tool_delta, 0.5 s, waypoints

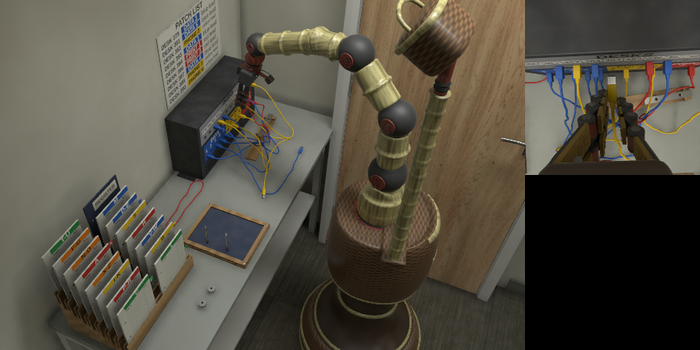R -80 1241 1647, -23 97 11, 43 0 90, 13. Camera 2308, 0 71 71, 100 0 0

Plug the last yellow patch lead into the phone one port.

R478504618500501500487
